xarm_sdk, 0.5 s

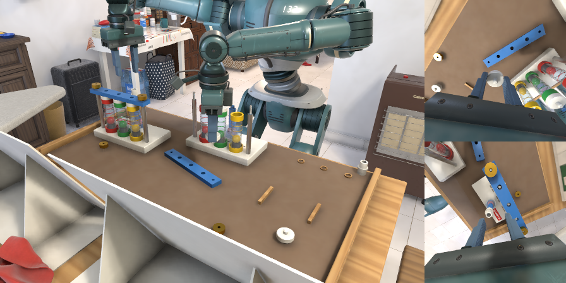R 481 -280 233, 0 1 -100, 97 -26 0, 43. L 537 59 145, 1 0 -100, -86 -50 0, 34. Base. Camera 1152 466 526, -73 -49 -48, -55 83 0
right.set_servo_cartesian([480.6, -279.6, 232.8, 179.8, -0.4, 74.8])
right.set_gripper_position(332)
left.set_servo_cartesian([536.5, 58.6, 145.3, -179.7, -0.3, -59.7])
left.set_gripper_position(261)
base.move(0.0, 0.0, 0.0)

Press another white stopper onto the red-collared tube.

right.set_servo_cartesian([480.6, -279.5, 232.8, 179.9, -0.4, 74.9])
left.set_servo_cartesian([454.8, -12.5, 197.6, -180.0, -0.2, -59.7])
left.set_gripper_position(0)
base.move(0.0, 0.2, 0.0)
